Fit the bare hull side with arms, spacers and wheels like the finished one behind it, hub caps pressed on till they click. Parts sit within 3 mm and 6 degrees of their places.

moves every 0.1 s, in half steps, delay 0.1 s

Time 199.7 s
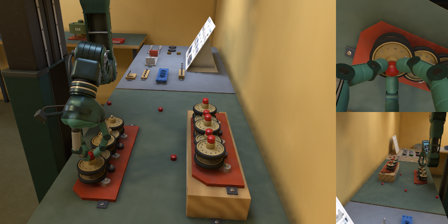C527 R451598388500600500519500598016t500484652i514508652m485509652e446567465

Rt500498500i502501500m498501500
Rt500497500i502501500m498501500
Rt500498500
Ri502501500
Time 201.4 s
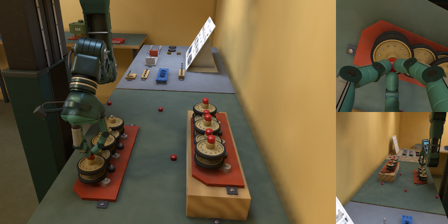C527 R451595388500600500519500598005t500490653i509505653m489506653e446567464

R500514500t500507497i492495495m509495496
R500518500t500506498m509495496
R500524500i491495496
R502530501
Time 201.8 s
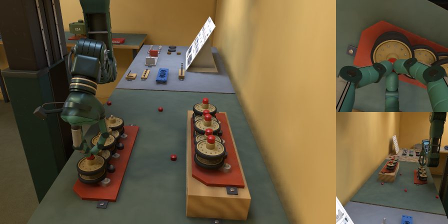C527 R451596388500600499519501598004t500492652i510506652m489506652e446567465

R502532501
R500534500
R500534500504500501500
hold
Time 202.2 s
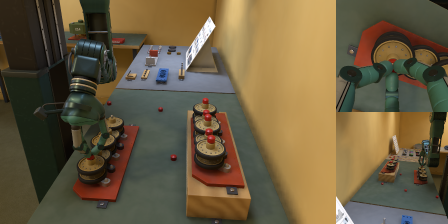C527 R451596388500600498519502598004t500492652i509505652m489506652e446567465

hold
R502516501t500503499i496498498m505497498
R502502501t500500501i499500500m501500500
R502498501t500499500i501500500m499501500
Rt500498500i501501500m498501500
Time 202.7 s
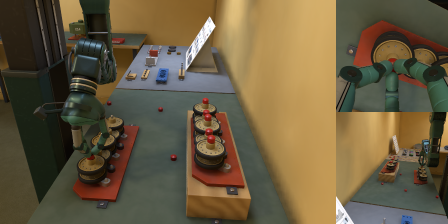C527 R451596388500600500519500598005t500492652i510506653m489506652e446567464

Rt500497500i502501500m497502500
R499502502t500497500i503502500m497502500
R500510500t500489500i508504500m493504500
R500518500t500498500i497498500m503499500
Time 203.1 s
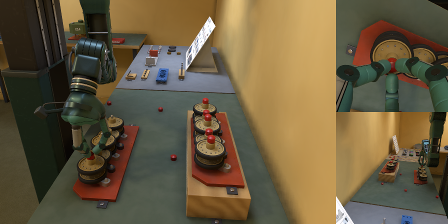C527 R452597388500600500519500598015t500487652i514508652m485509652e446567465

R500516500t500499500i496497500
Rt500499500i495497500m504498500
R500502500t500502499i496498497m503498498
Rt500507497i491495494m508495495
